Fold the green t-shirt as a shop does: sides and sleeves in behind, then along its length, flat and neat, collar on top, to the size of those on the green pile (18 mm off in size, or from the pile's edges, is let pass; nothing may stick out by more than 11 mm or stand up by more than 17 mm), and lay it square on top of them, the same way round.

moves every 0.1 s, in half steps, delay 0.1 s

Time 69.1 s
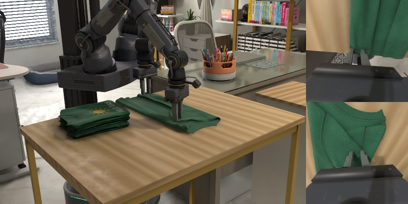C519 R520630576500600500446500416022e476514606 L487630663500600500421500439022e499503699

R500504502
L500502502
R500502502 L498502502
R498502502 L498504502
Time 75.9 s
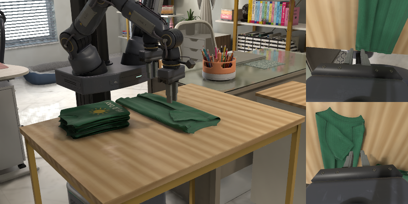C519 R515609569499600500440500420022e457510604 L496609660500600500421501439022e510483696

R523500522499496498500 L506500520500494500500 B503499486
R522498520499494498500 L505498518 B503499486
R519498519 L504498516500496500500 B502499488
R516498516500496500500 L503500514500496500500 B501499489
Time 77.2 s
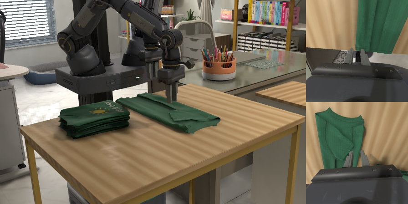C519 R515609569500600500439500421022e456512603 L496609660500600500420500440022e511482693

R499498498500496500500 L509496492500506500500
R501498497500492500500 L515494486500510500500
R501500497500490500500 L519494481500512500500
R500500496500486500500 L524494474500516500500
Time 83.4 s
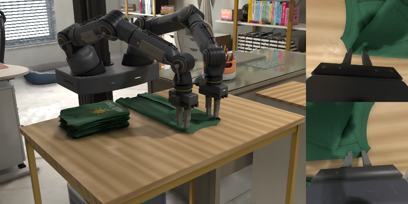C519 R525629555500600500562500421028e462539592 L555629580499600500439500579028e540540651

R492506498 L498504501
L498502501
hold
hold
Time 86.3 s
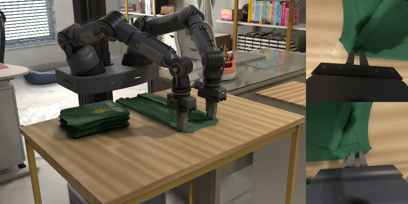C519 R523632555500600499562499421013e461539592 L554632581500600499439500579014e540541652

R494506506
R494506506501500502497 L497506507501500502497
R493506509 L495506508
L495508508
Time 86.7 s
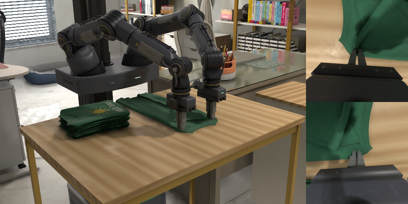C519 R523632556500600499562499421003e461539592 L554632581500600499439500579006e541540652

R494506506502500499500 L495508508
R494506506502500499495 L495506508502500499500
L495506508502500499490
hold
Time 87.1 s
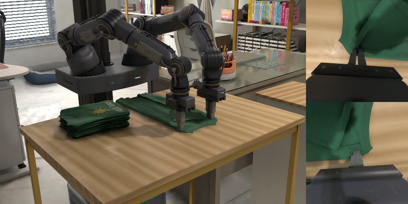C519 R522632556501600499562499421000e460538591 L553632582500600499439500579005e541539652

R496508505 L498508504
hold
R496506505 L498506504
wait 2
R497498502
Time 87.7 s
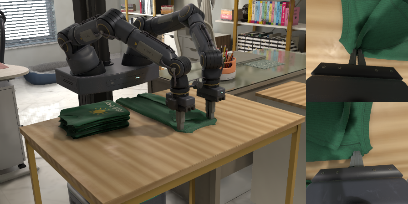C519 R522632556501600499562499421000e460538591 L553632582500600500439500579004e541540652

R496498505
R498494504
R498486504500500500515
R499482503
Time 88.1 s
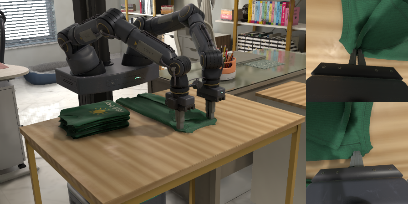C519 R522631557500600500562499421000e460537592 L553632582500600500439500579004e541540652

R498482501500500500530
R498486501
R499490503501500502538
R500494504504500502500
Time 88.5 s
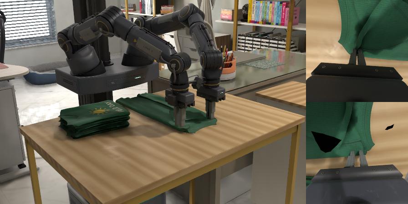C519 R522628557500600500562500421021e460535592 L553632582500600500439500579004e541540652

R501496506504502502500
R500496504504502502500
hold
R499504503
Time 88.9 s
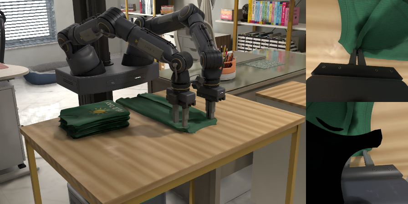C519 R522627557498600502561503421038e461537592 L553632582500600500439500579004e541540652

R498510504
R497514502
R498512501
R498510501
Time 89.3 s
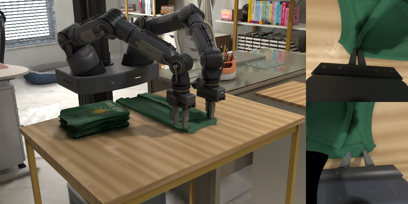C519 R522630558498600503561503421038e461538592 L553632582500600500439500579004e541540652

R498506501
R498504501
hold
hold
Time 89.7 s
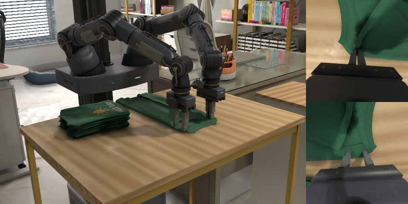C519 R522631558498600502561503421038e461539592 L553632582500600500439500579004e541540652

hold
R498500501
R498504501
R497508502
R497508502
R497508502
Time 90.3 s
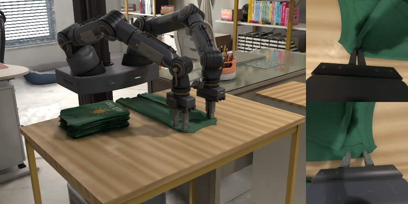C519 R522632558498600502561503421038e461539592 L553632582500600500439500579004e541540652

R497508502501500502500
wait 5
R497508502
hold
hold
R498508504500500500497
hold
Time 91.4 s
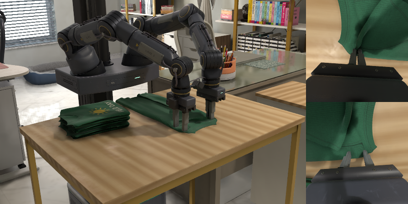C519 R522632558498600502561503421038e461540592 L553632582500600500439500579004e541540652

hold
hold
R496508505501500502497
hold
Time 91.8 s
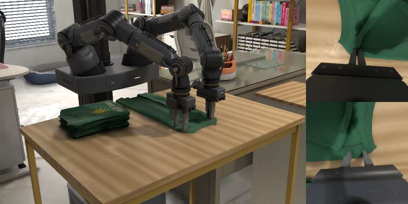C519 R522632557498600502561502421033e461539592 L553632582500600500439500579004e541540652

R496508505503500501497
R494508506
hold
hold
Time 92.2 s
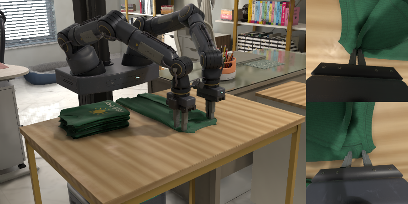C519 R522632558499600502561502421030e461539592 L553632582500600500439500579004e541540652

R496508505501500502496
R494508506
hold
hold
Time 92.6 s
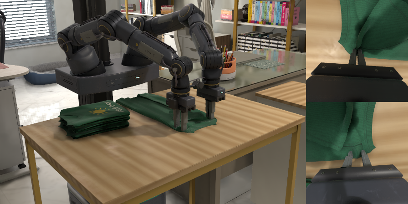C519 R522632558498600502561502421027e461539592 L553632582500600500439500579004e541540652

R496508505501500502496
hold
R494508506
hold
